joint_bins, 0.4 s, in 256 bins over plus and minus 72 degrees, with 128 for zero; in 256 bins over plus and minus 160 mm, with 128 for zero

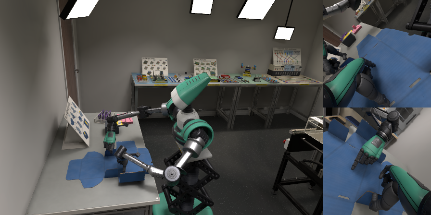R joints 77 32 -65 81 94 -66 -39, 560 -27 917, 2 7 -100, 19 98 7, 29, tips 17 17 106, 16 78 107, 6 44 74, -10 40 66, -21 39 60. L joints 58 36 -49 91 91 -84 -60, 486 93 862, 0 0 -100, 19 98 0, 72, tips 15 13 123, 15 -105 124, 7 -44 74, -9 -41 66, -21 -39 60. Torso joints 227. Base. Camera 600 1334 1845, -24 -89 -40, -97 23 7

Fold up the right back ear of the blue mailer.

126 119 125 122 123 133 130 78 128 127 128 128 128 128 128 128 128 128 128 128 128 128 128 128 128 128 128 128 128 128 154 128 127 128 128 128 128 128 128 128 128 128 128 128 128 128 128 128 128 128
